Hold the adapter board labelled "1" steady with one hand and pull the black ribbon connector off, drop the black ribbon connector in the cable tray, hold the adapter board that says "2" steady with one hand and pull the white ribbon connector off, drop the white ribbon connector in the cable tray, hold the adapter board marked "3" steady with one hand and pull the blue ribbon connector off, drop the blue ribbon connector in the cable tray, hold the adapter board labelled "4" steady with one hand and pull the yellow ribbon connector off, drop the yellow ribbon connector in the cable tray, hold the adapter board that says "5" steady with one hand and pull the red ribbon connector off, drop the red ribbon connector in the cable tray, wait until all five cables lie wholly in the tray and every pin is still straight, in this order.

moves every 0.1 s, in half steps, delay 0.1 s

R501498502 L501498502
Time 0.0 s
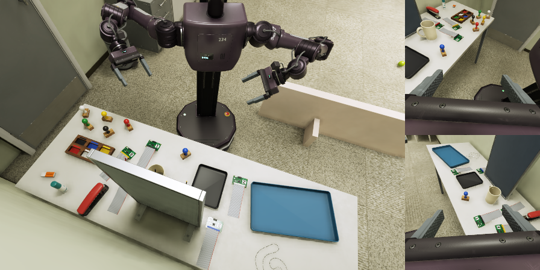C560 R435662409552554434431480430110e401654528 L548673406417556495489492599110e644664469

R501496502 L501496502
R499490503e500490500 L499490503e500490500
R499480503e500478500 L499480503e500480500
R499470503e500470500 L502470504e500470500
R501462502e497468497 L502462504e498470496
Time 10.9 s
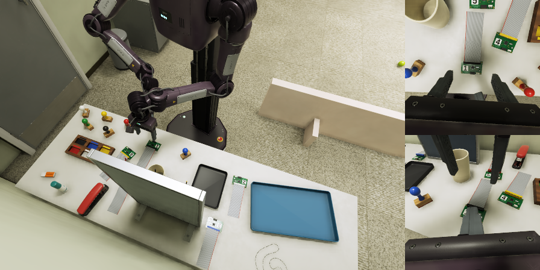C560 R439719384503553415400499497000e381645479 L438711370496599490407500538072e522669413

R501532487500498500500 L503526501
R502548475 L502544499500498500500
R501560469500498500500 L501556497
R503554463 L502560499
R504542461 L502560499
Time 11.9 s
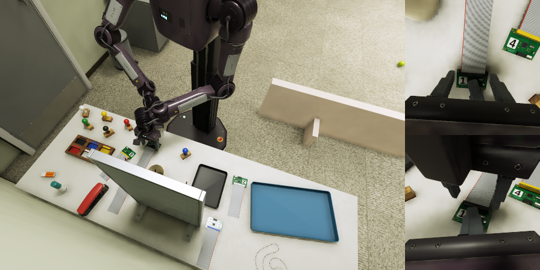C560 R440739373505553415400500494000e392653470 L438735369496599490407500536066e523669411

R496542519512500503500 L502520499
R496544519 L501512497
R496544519513498505500 L499506498
R496546519
hold
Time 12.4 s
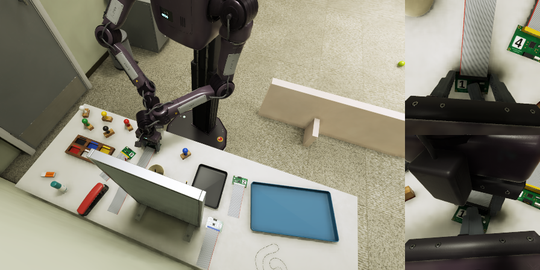C560 R440739373504553416400500495000e393653470 L439740370496599490407500536066e522669410

hold
hold
hold
L499500498
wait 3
L498500496
L498500495500500500474
hold
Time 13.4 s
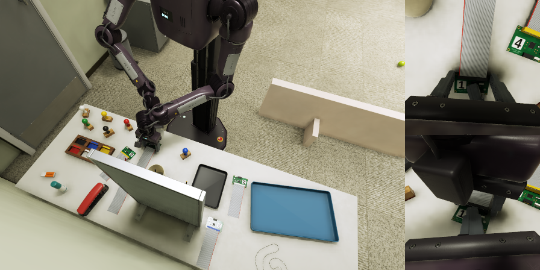C560 R440739373504553415400500495000e393653470 L438740370496599490407500536066e522669410

hold
hold
hold
hold
L499500498
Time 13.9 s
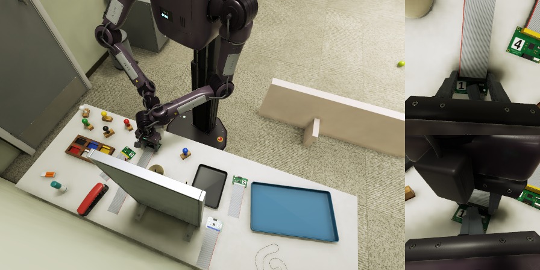C560 R440739373504553415400500495000e393653470 L438740369496599490407500536055e521669410

L497494499
L493490499
L493488499497500497500
L493488499495500494500
L497488497498500496500
L498488496502500504500
L498488496503500512500
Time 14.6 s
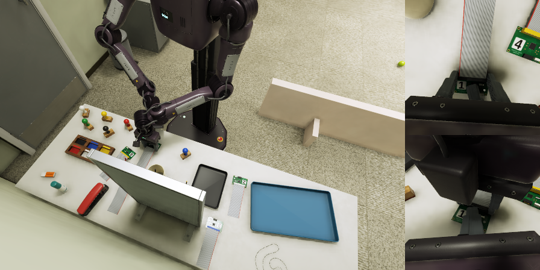C560 R440739373504553415400499495000e392653470 L438740369500599489407504536055e521669408

L498488496505500515500
L497488497501500506500
L495488498496500495500
L495486498
L499488498
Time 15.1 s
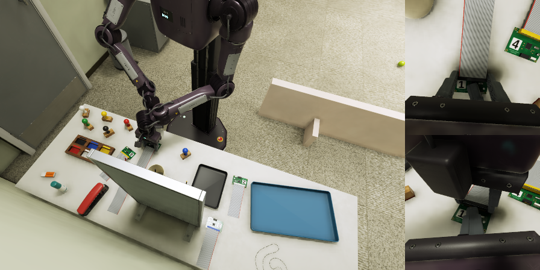C560 R439739373504553415400499495000e393653470 L438738369495599490407499536055e522669410

L503490501
L502486499
L502482499
L502480499
L502478499
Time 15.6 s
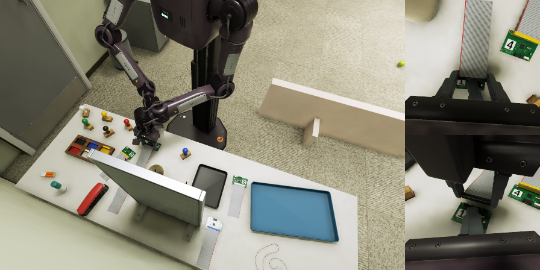C560 R439739373504553415400499495000e393653470 L437733369495599489407499536055e522669410

L501478497
L499486498
L499496498
hold
hold
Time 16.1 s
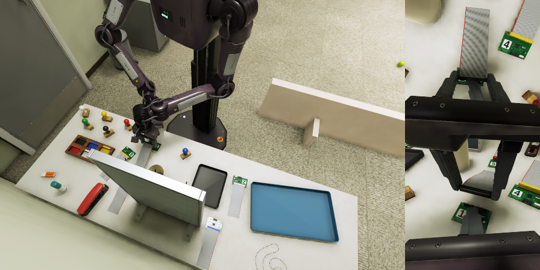C560 R439739373504553415400499495000e393653470 L438729369495599490407499536055e522669411

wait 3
L499502498
hold
hold
R500522509507500501500 L500488500
R502500504502500499500 L501472497
R503486501500500500500 L507446490498500501500
R502472505 L512426484492500501500
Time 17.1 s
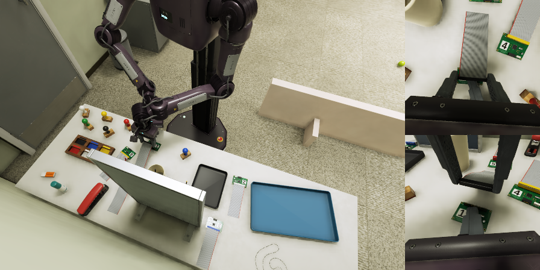C560 R439738373505553415400500495000e392654470 L437725368495599490407499536055e522669411

R504452529503502501500 L520414471486500504500
R502440554504504500500 L526410460485500505500
R498434569506508499500e457466541 L533416452483500505500
R497432578508512499500 L540432452481500506500e542494477
R496432580511516500500 L557460457480500509500
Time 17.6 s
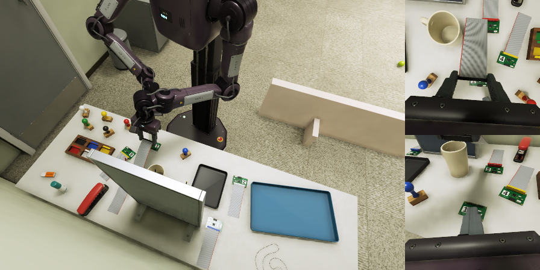C560 R439723385501556417400500499000e384648477 L444702358491597476407500536055e528669408

R500434583513518499500 L573486463480500509500
R501434581513518499500 L589510469479498507500
R500440574511516500500 L600528473479498507500
R499458553507512501500 L600534473479500507500
R498478529504508500500 L600532473479500507500e620442504
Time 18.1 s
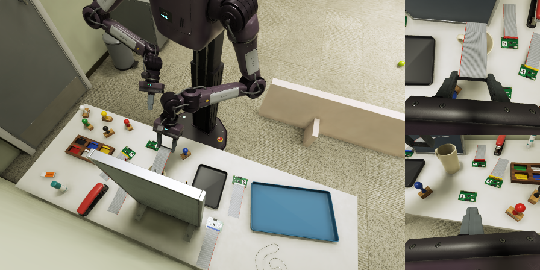C560 R438706406490565424401501514000e379642490 L467702348484589458406500535055e554664408

R499492513 L600532473480500509500e612430501
R500498504 L599532476480500509500e603418491
L599530476479500507500e587414488
L599530478479498507500e569420493
L597530487479500507500e554430502
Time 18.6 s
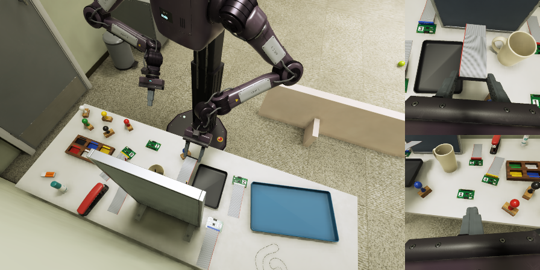C560 R438704408488566426401500516000e379643492 L494711341478578441406500535055e584644408

L590532501479500507500
L576534519481498506500
L563534533483498505500
L545524532486500504500
L526516524492500501500
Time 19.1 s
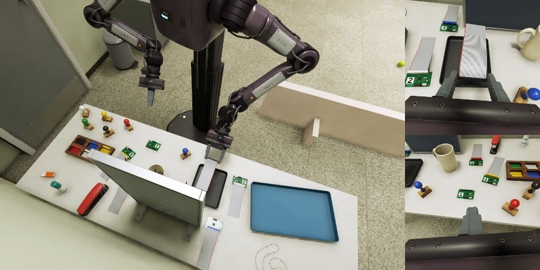C560 R438704408488566426401500517000e379643492 L516720345473565429406500535055e594631412

L510508513
L504504505498498501500
L501500502
hold
hold
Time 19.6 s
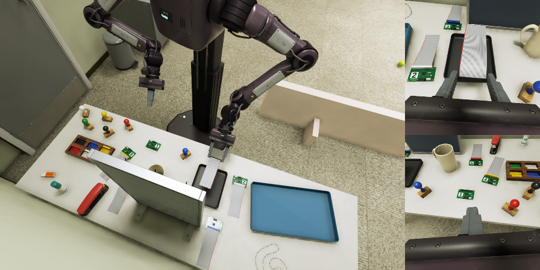C560 R438704408488566426401500517000e379643492 L518721347473563427406500535055e594631415

hold
L500498504
L499498507
L500498504
hold
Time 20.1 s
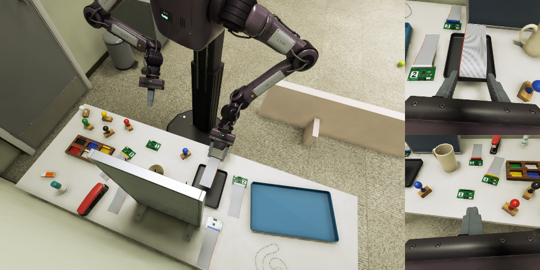C560 R438704408488566426401500517000e379643492 L518721347473563427406500535055e594631415

hold
hold
hold
B500501500
B500502501
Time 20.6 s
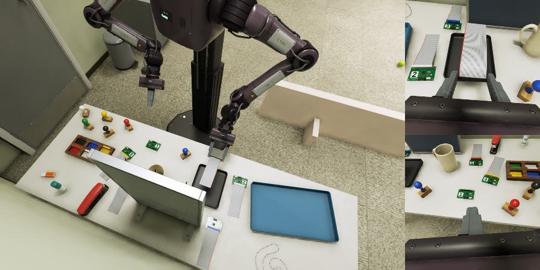C560 R438704408488566426401500517000e379643492 L518721347473563427406500535055e594631415

B501503502
B501504502
B501506503
B501507503
B502508503
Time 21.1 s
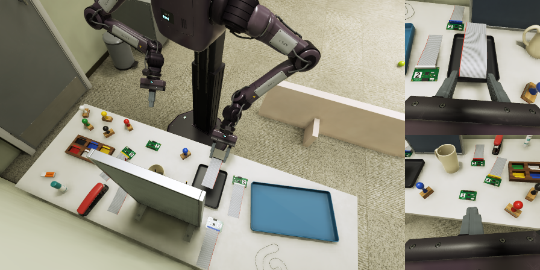C560 R440704406489566425401501516000e380643490 L521721346474563427406500534055e596631414

B502508504
B502509505
B502509505
B502510504
B502510504
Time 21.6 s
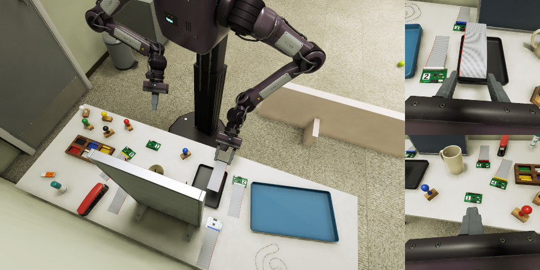C560 R444704402490566425401500514000e383643484 L525721343475563426405500533055e600631412

B502510505
B502510505
L499498503 B502510505
B502509505
B502509504
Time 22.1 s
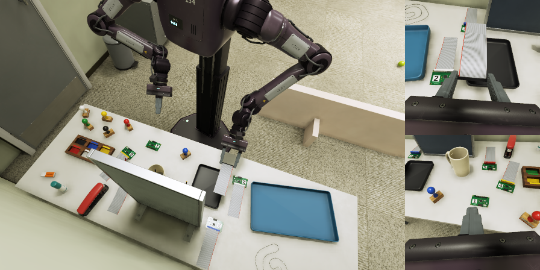C560 R450704397491566425401500512000e387643478 L532721339476563426405500531055e605631410

B501508504
B501507504
B501506503
B501506502
B501505502
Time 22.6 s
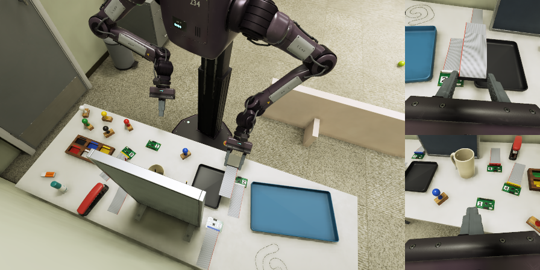C560 R453704393492566425401500511000e390643474 L536721337477563426404500529055e609631409

B501503502
B501502501
hold
hold
B500501501
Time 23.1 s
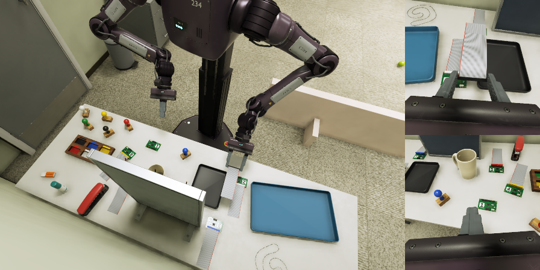C560 R455704392492566425401500511000e391643472 L538721336478563425404500529055e610631408

B500503502
B501504502
B501505502
B501506503
B501507504
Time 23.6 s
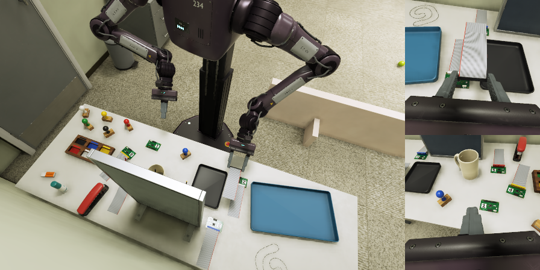C560 R457704390493566425400500510000e392643470 L540721335478563425404500528055e611631407

B502508504
B502509504
B502509504
B502509504
B502510505
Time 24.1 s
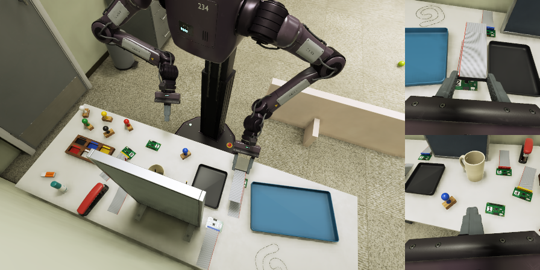C560 R461704387494566425400500508000e395643465 L545721332479563425404500527055e615631406

B502510505
B502510505
B502510505
B502510505
B502510505
